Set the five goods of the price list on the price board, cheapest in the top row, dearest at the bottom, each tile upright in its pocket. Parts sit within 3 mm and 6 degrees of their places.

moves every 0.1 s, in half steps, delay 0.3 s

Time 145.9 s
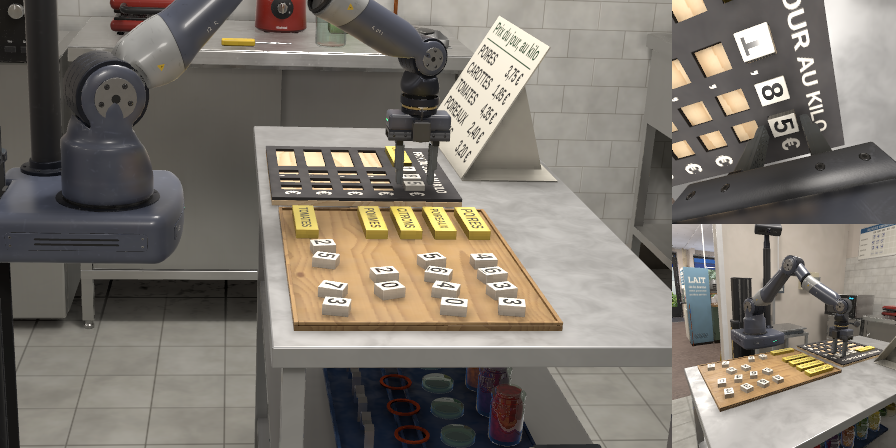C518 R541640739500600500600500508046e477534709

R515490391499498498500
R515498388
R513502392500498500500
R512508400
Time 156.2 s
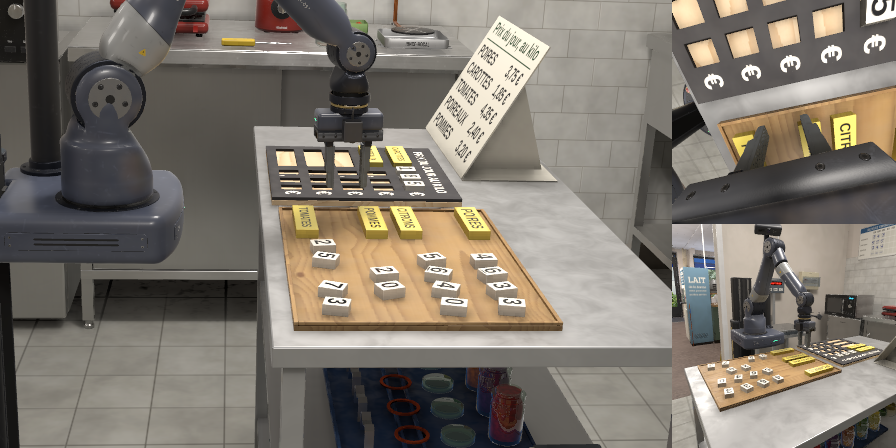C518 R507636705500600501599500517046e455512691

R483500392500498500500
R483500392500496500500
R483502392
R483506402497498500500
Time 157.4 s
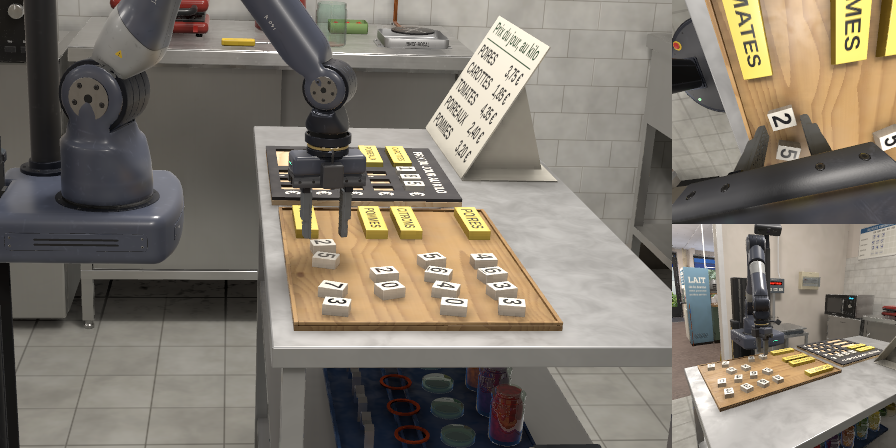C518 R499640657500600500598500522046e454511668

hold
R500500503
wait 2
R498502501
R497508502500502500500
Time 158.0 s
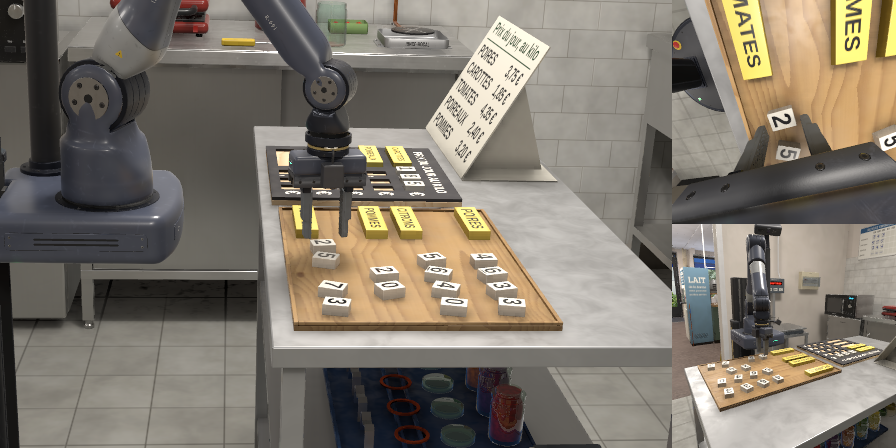C518 R499641657500600500598500522046e454511669

R494514505500504500500
R495518504
R498518501
R500512500
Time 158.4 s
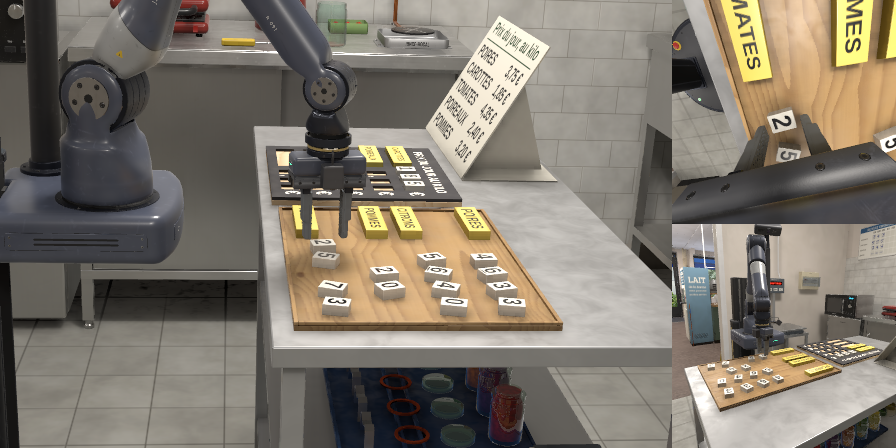C518 R499642657500600500598500521046e456512669

R499506498
hold
hold
R500498500502500499480
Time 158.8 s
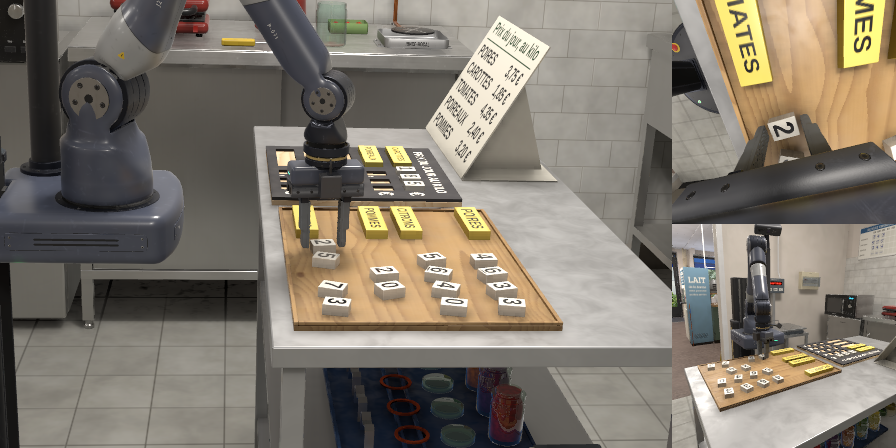C518 R499645658500600500598500520046e458513668

hold
hold
hold
R498498501
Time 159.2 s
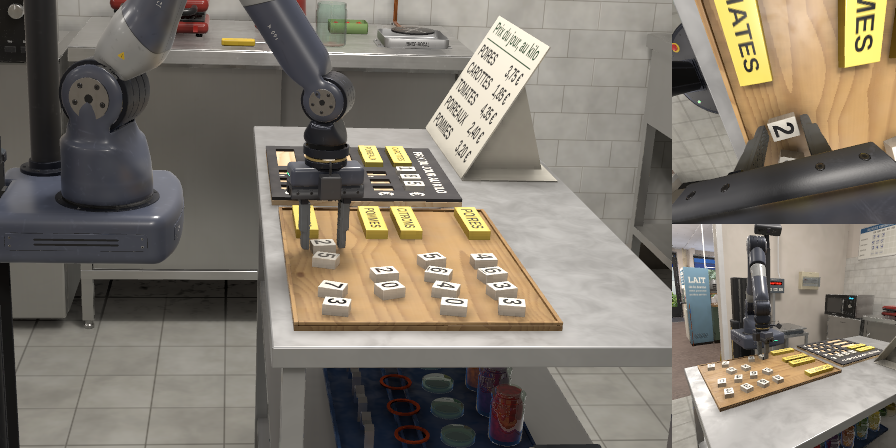C518 R499645658500600500598500520040e458513668

R498484501
R499470506
R506458528
R513456553500502500500
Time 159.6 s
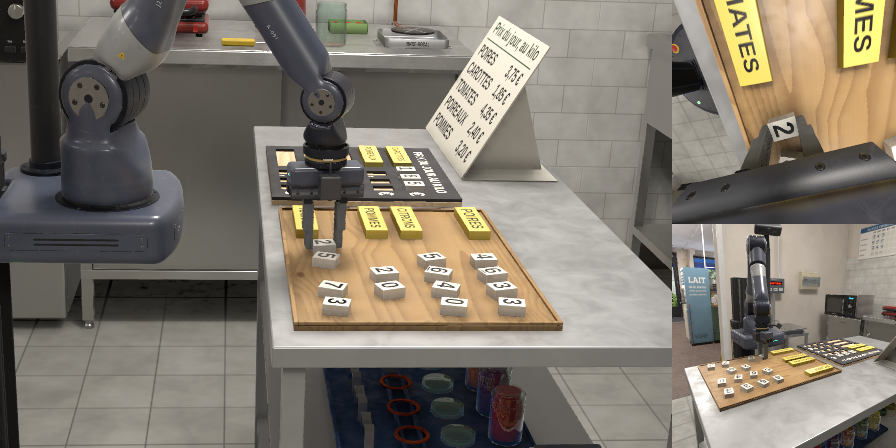C518 R499644658500600500598500520035e457513668

R516466578500504500500
R521480594
R523492603500502500500
R524498605501504502500
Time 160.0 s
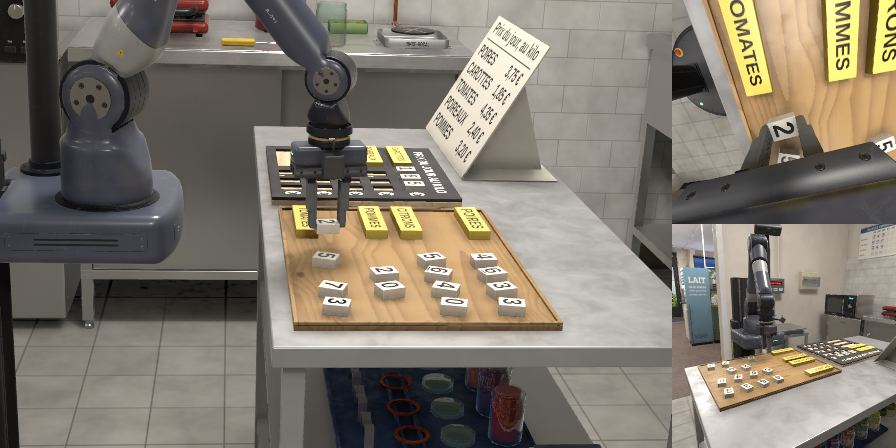C518 R501636668500600500598500519035e451509675

R523500606503504500500
R524500605502504499500
R522500601
R523500603503504500500
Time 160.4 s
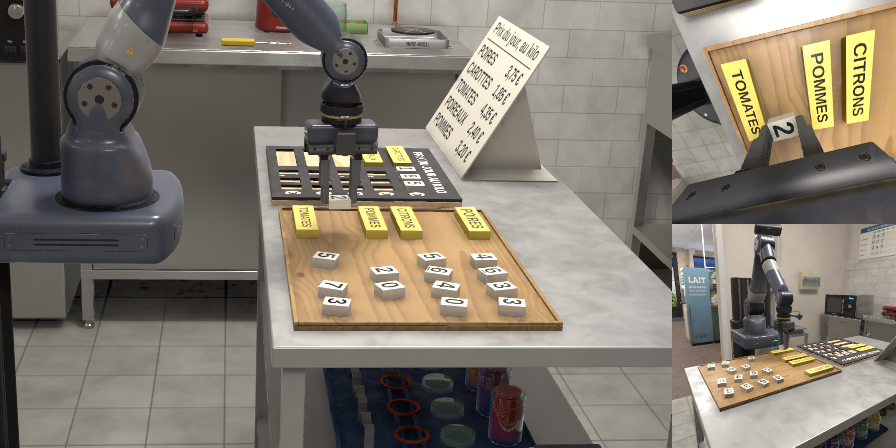C518 R506634688500600499599500517035e453510685

R523500603
R523500600
R523500603502504499500
R522500601
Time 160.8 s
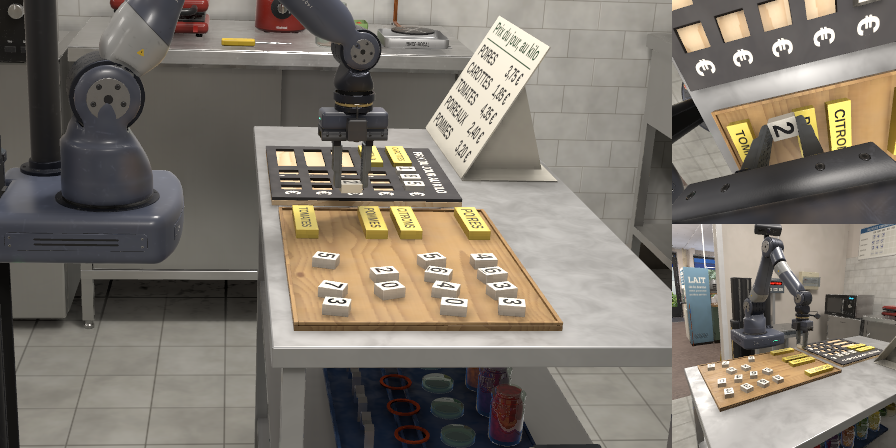C518 R511634711500600499599500514035e457514695

R522498601501504502500
R525498602
R525502602502504499500
R523504600
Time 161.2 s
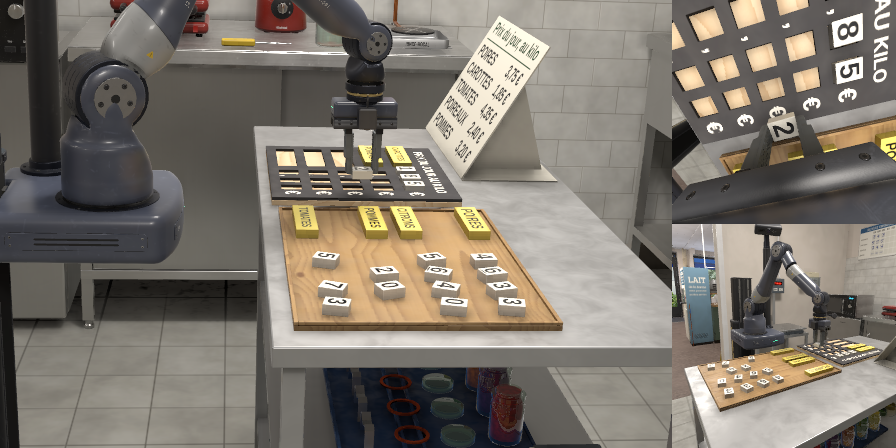C518 R517634736500600499599500511035e462520706

R520510590502502499500
R516516578
R509522548500502500500
R503524520
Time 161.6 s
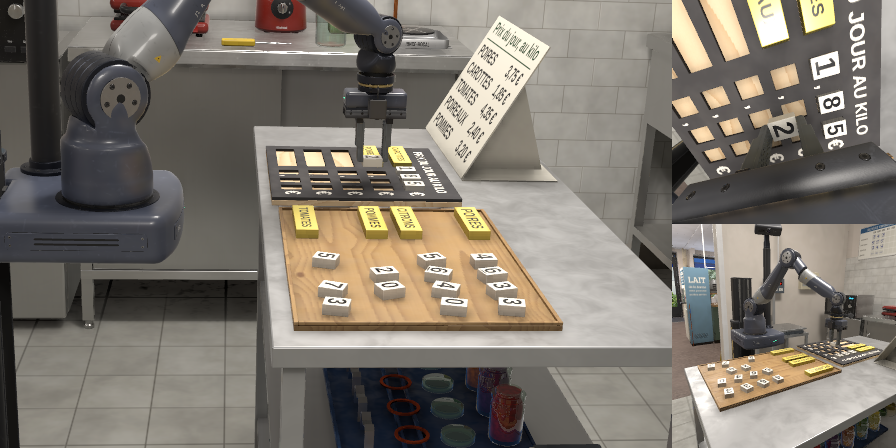C518 R522635755500600499600500509035e466529718

R502516503503502500500
hold
hold
hold
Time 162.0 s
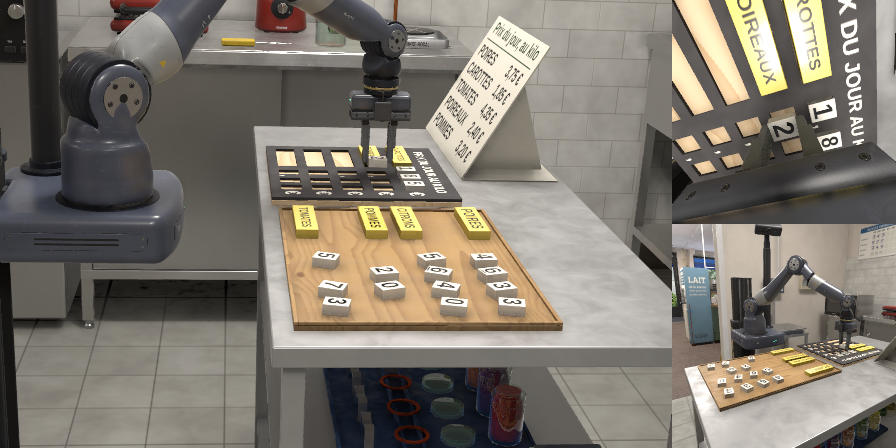C518 R524640765500600499600500508035e469534723

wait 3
R498496497
hold
R498498497
hold
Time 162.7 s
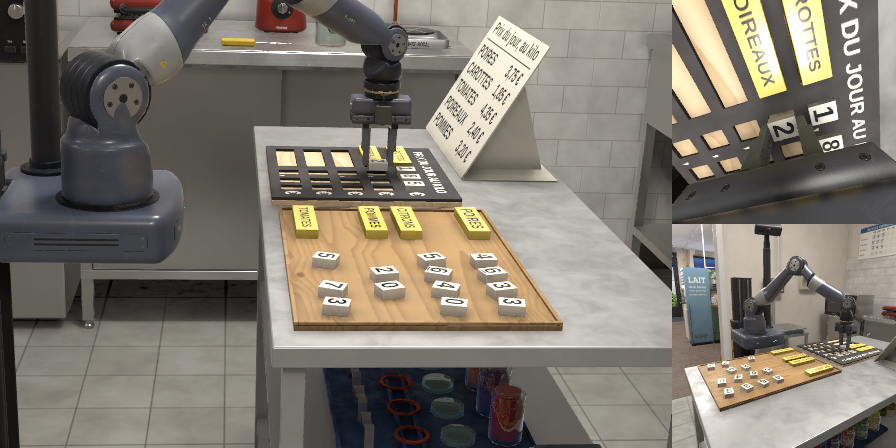C518 R524641765500600500600500508035e469534722

hold
R499500498
R499504498
R499508498
R497510500
R496510498
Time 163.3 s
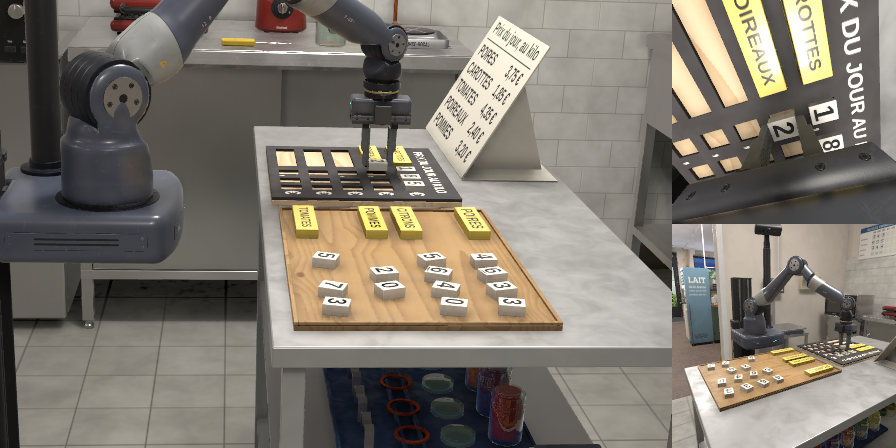C518 R524641764500600500600500508035e469534722

R498510497
R499510498
R499508498
hold
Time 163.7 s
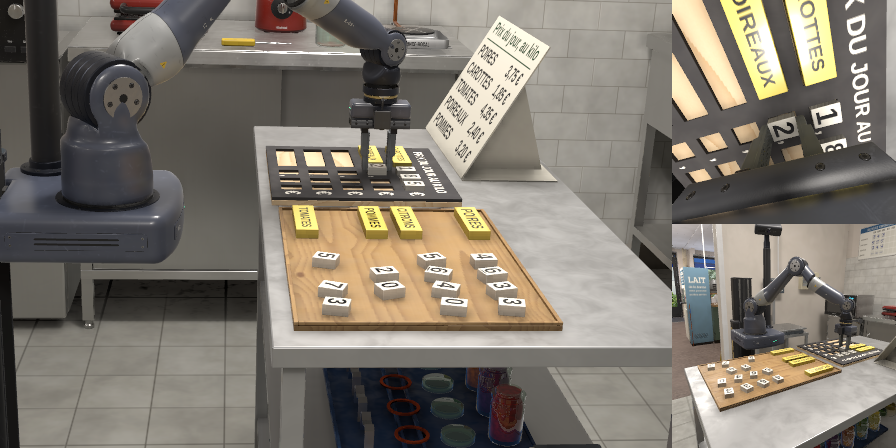C518 R524644764500600500600500508035e469535723

hold
R499498498
hold
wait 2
R499498498500500500511
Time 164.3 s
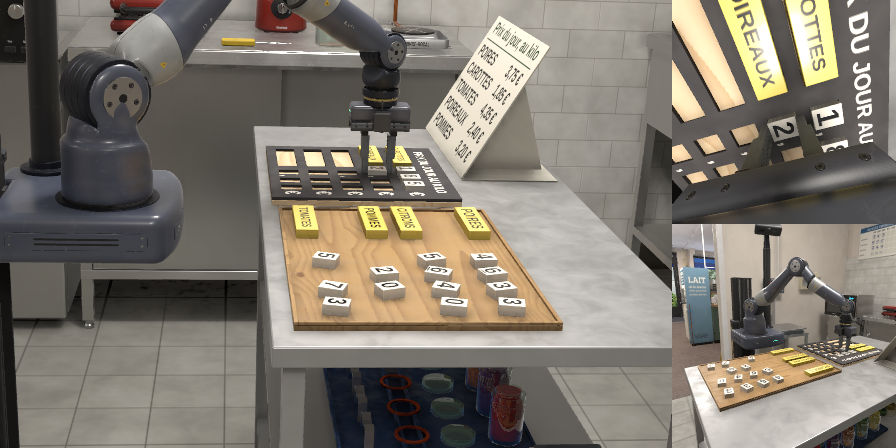C518 R524644764500600500600500508035e469536723

hold
hold
hold
hold
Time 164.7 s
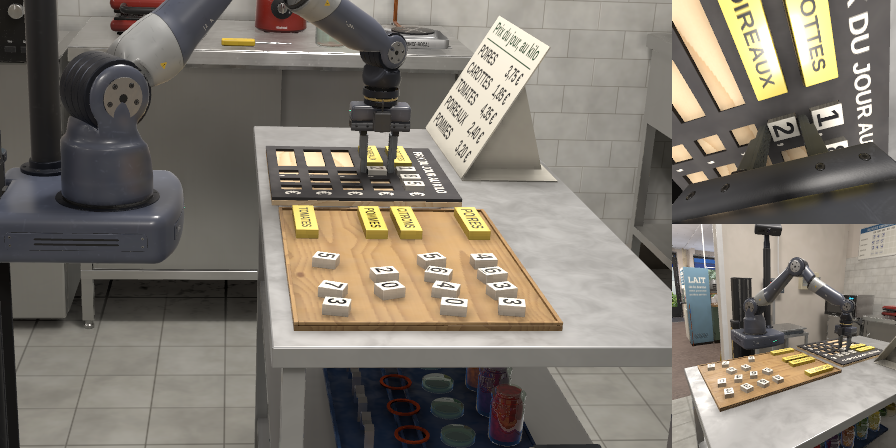C518 R524644765500600500600500508046e470536723

R499486496
R500472490
R507464470
R516466442500498500500
R522474420
R527484404499498498500
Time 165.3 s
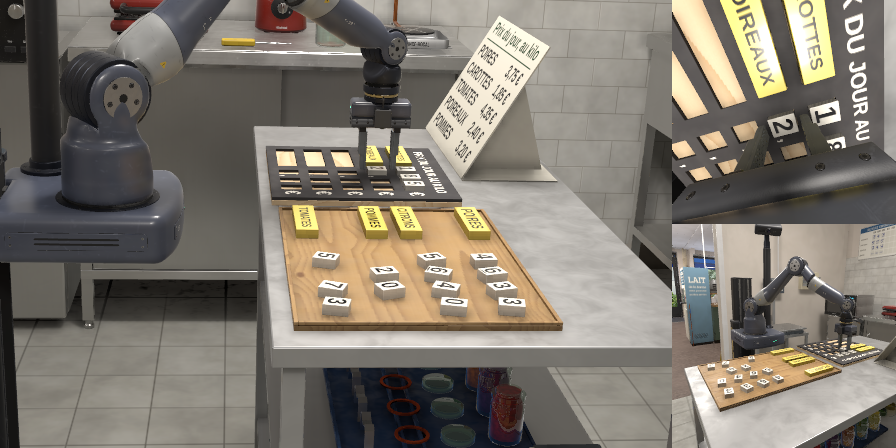C518 R525641763500600500600500508046e469533721

R529492400
R531496399500498500500
R529498400500498500500
R530498397500498500500
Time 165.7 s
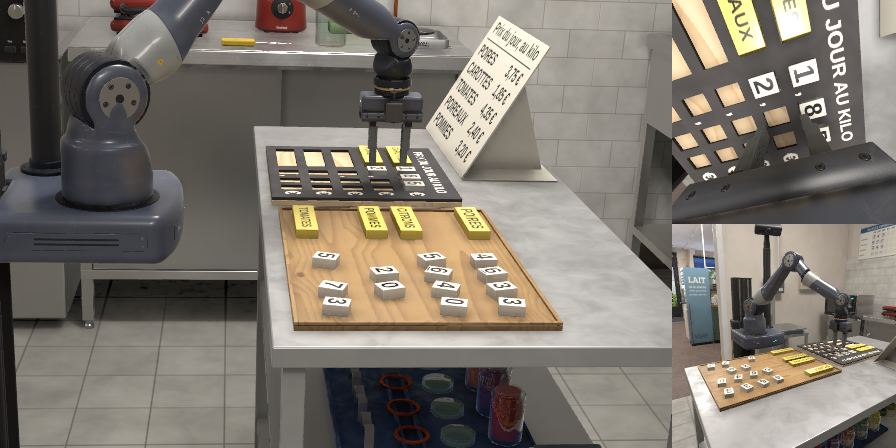C518 R530636745500600500600500509046e470528710

R529498400
R530500397499498498500
R529500400499498498500
R529498400500498500500
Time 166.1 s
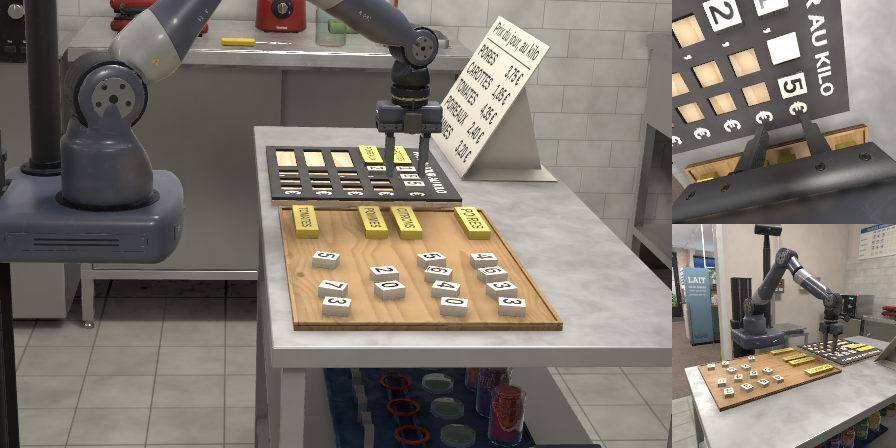C518 R537636724500600500599500511046e473527700

R529498400500498500500
R529498400
R529498400499498498500
R530498397
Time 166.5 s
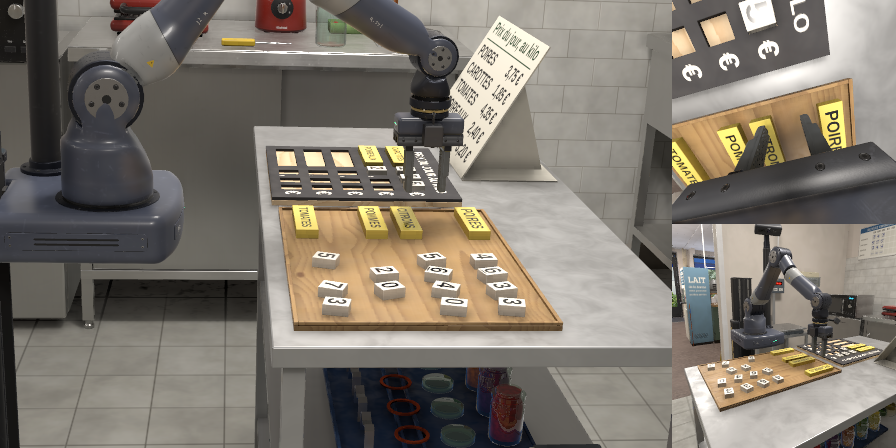C518 R544636699500600501599500512046e476527689

R529500400
R528500401500498500500
R528500401
R529500403497498500500
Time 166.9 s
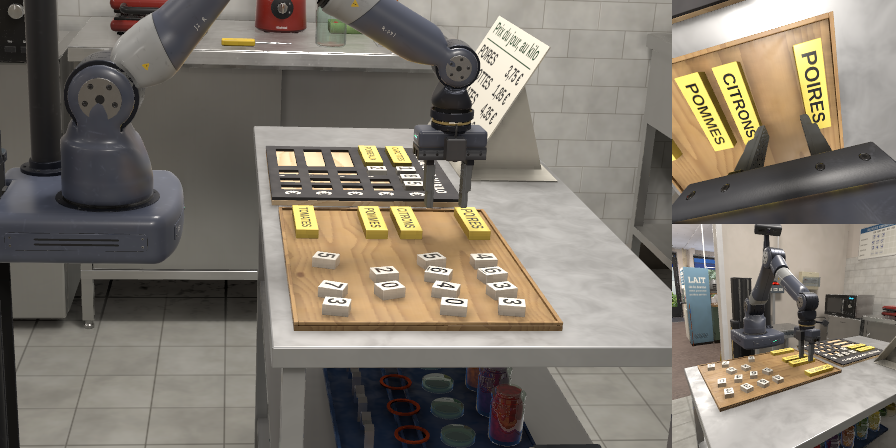C518 R551636677500600500599500513046e480531678

R527506407497498500500
R522510420
R516516445
R507518470
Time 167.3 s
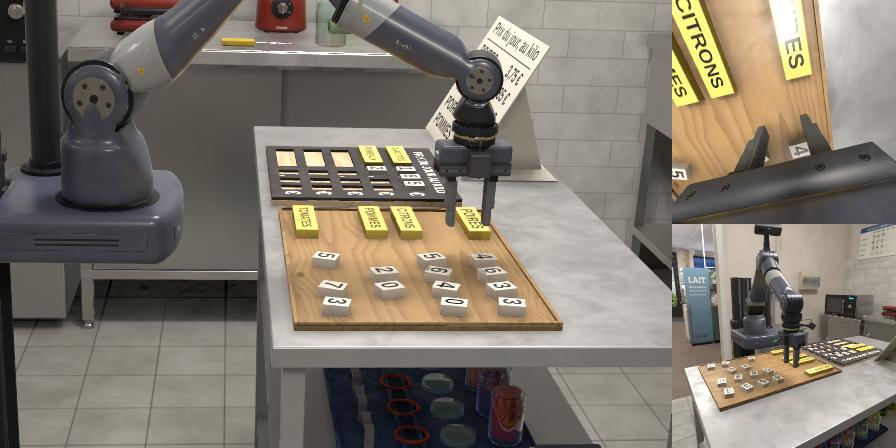C518 R557637656500600500599500515046e484537668

R500512487499498498500
hold
R498498501
hold
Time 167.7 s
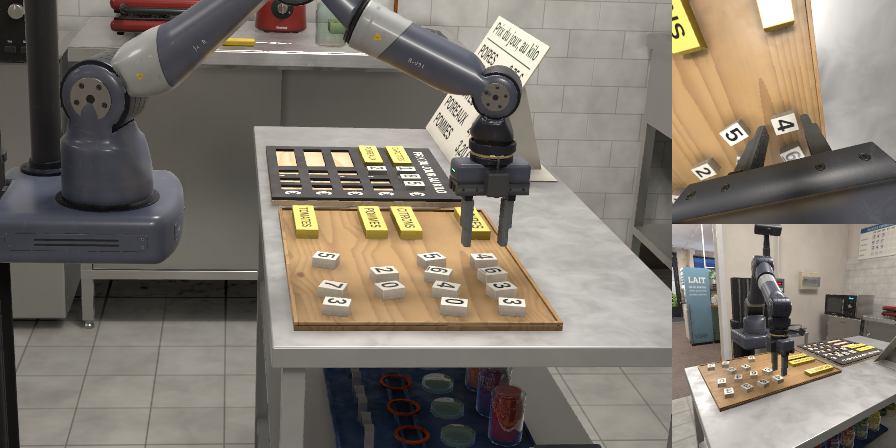C518 R559640648500600500599500516046e487541664

hold
hold
hold
R498500501
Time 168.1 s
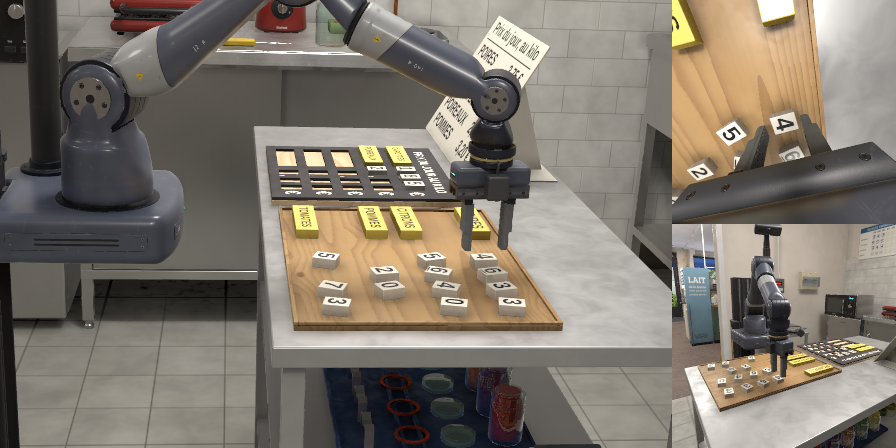C518 R560640648500600500599500516046e487541664

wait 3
R498506497
R498514494500502500500
R498518497
R499516498
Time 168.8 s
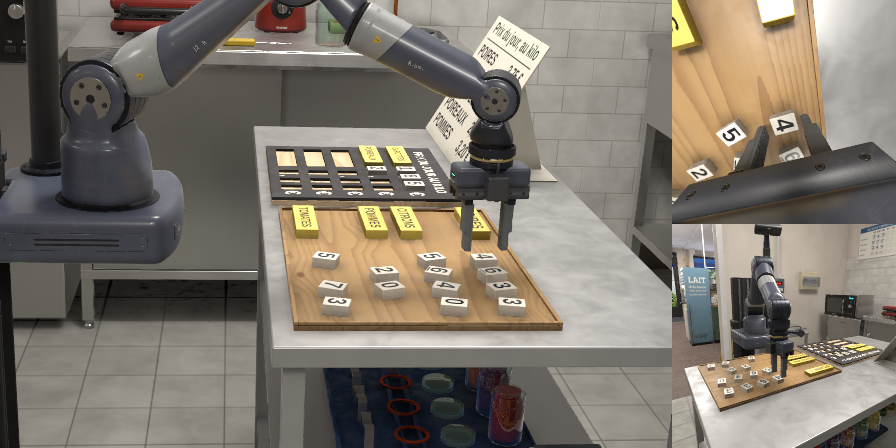C518 R560641648500600500599500516046e487541664

R498512501
hold
hold
R497498500500500500480
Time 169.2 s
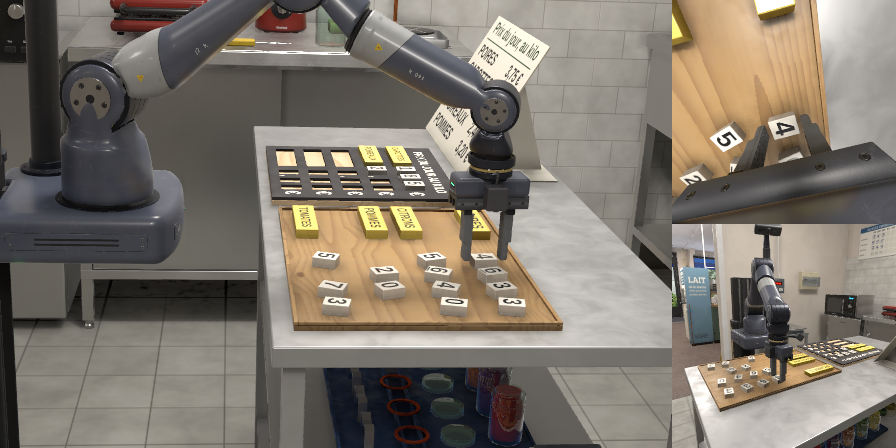C518 R560645648500600500599500515046e488543663

hold
hold
hold
R500496500
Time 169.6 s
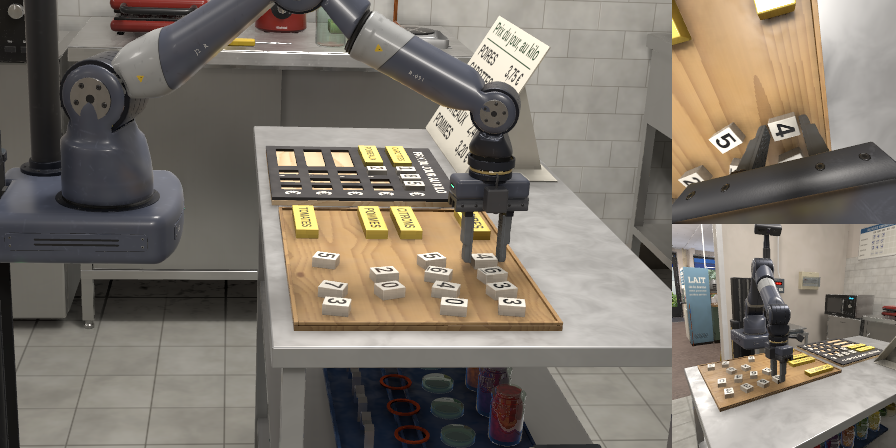C518 R559645648500600500599500515036e488543663

R498484501
R496470505
R488458527
R480456553
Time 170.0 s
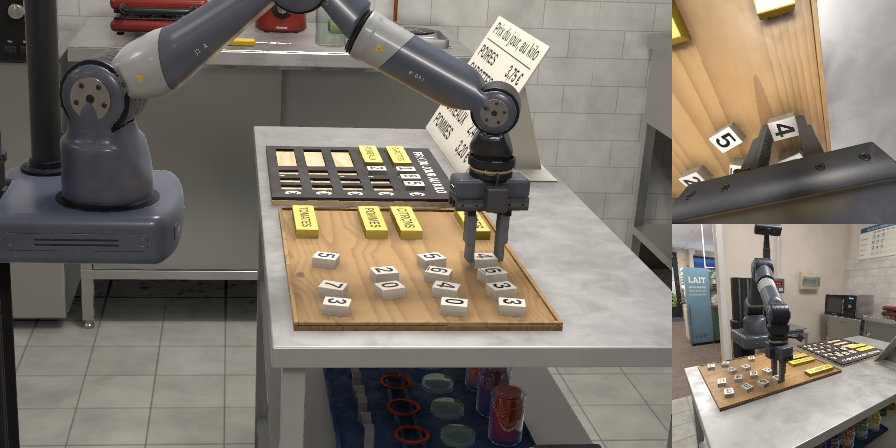C518 R560643648500600500599500515035e488543664

R472464576500502500500
R469478591
R467490598503502500500
R463496601
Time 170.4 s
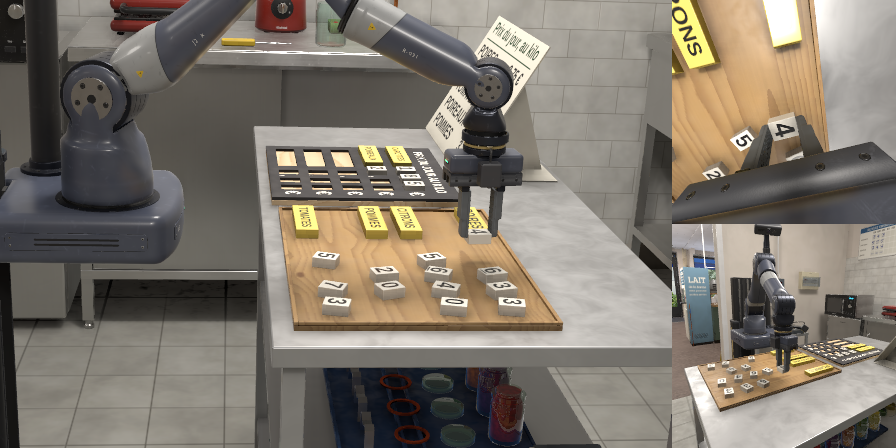C518 R556635658500600499599500515035e483535669

R464498598500502500500
R463498601500502500500
R465498599
R465498599501502502500
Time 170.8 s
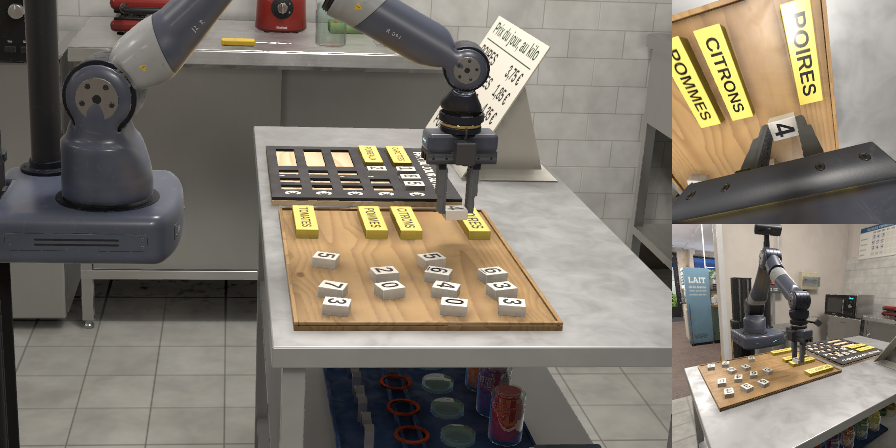C518 R549634680500600500599500513035e478529680

R464498598
R464498598500502500500
R464498598502502499500
R465498599502502499500
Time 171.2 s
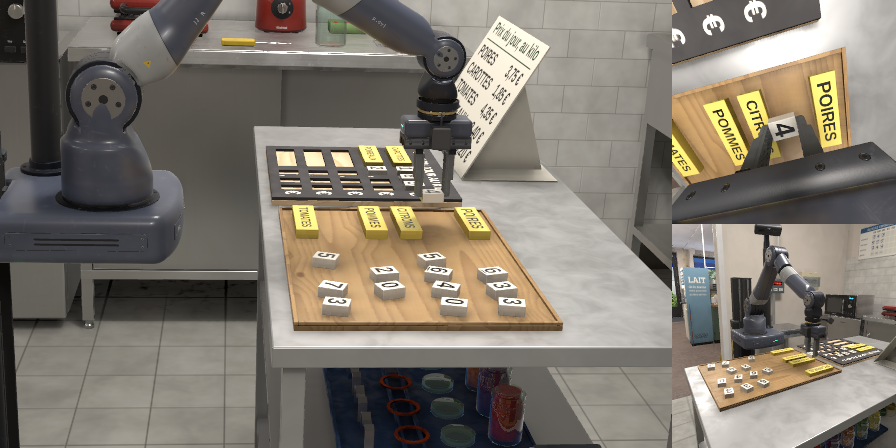C518 R541634704500600499599500512035e474526690

R465498599
R464500598501502502500
R465502597
R465504597501502502500
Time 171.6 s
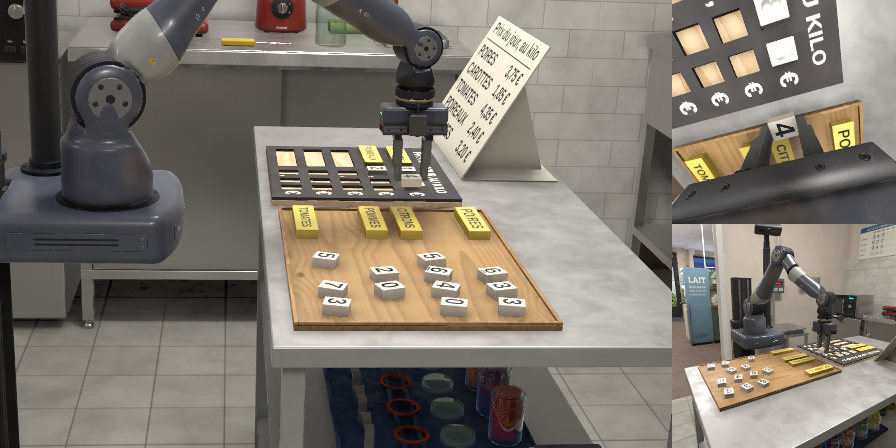C518 R534634724501600499599500510035e470525701

R468508590
R473516573502502499500
R482522546
R490524520
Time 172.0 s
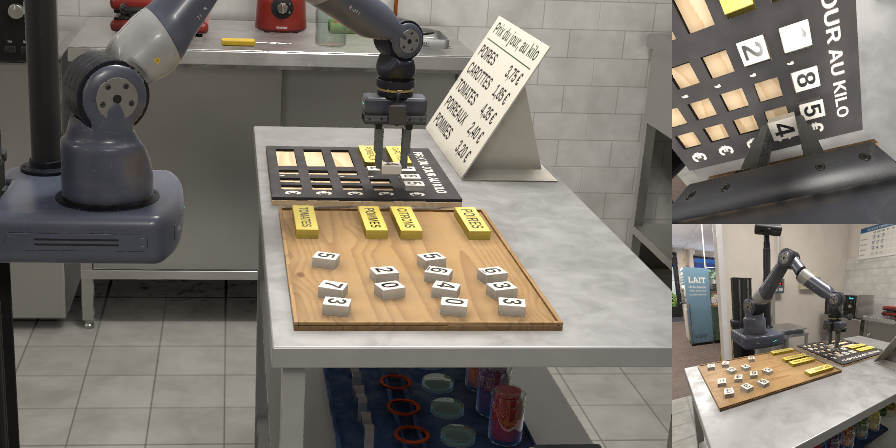C518 R527636747500600499600500509035e468527711

R497516502
hold
R499498498
hold
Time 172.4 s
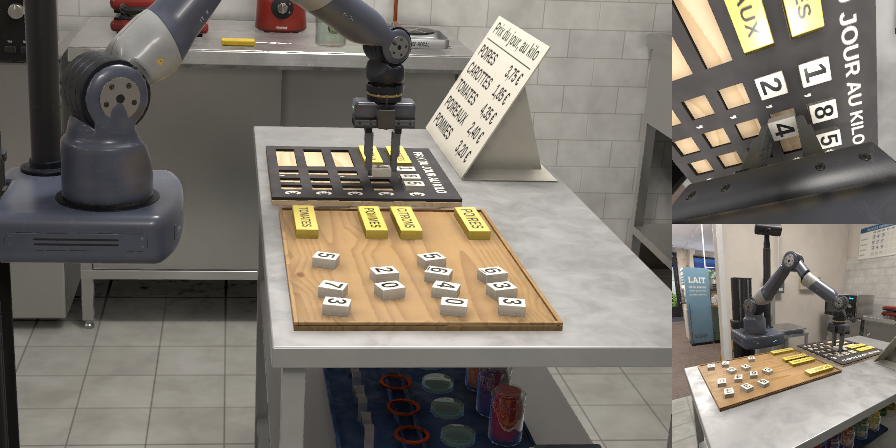C518 R525641751500600500600500508035e469530715

hold
hold
hold
R499498496
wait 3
R499500498
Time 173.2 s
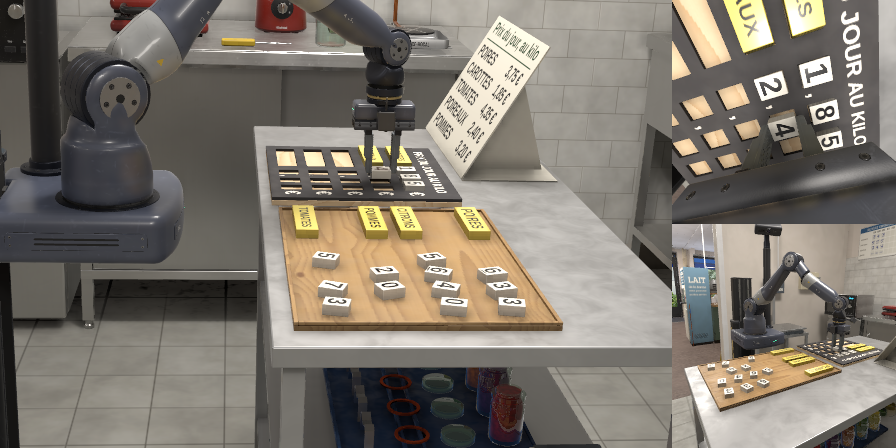C518 R525640751500600500600500508035e469530715

R499504498
R499508498
R499508498
R499508498
R498510497
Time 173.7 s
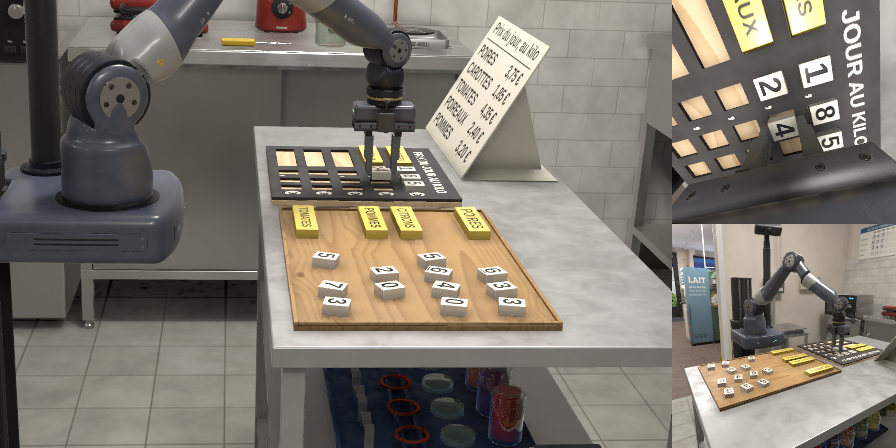C518 R525642751500600500600500508035e469530716

R498510497
R499506498
hold
hold
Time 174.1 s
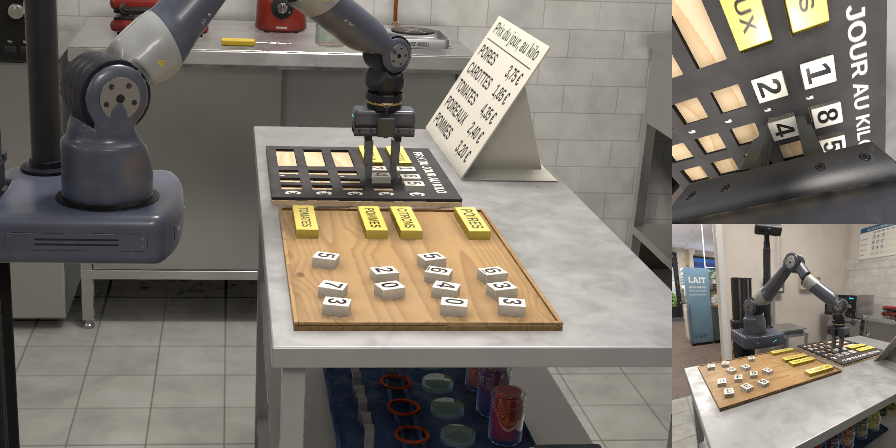C518 R525644751500600500600500508035e470531716

R499498498
hold
hold
hold
R499498498500500500511
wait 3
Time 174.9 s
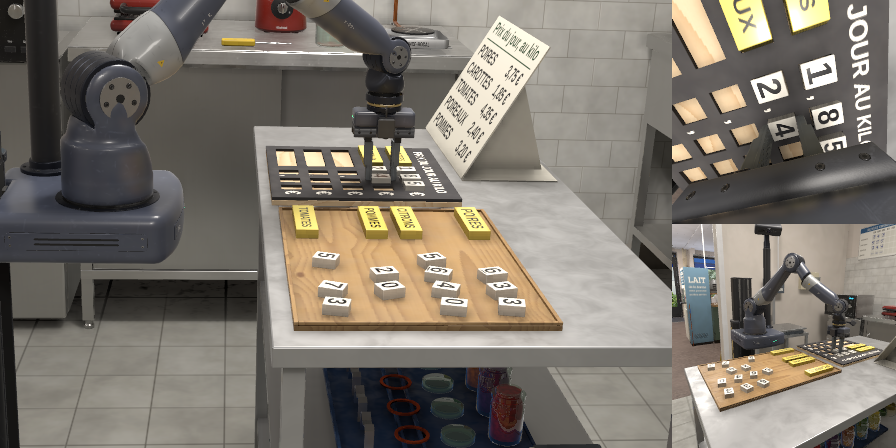C518 R525644751500600500600500508036e470531716

R498494497
R498480494
R498468484
R499466456500498500500
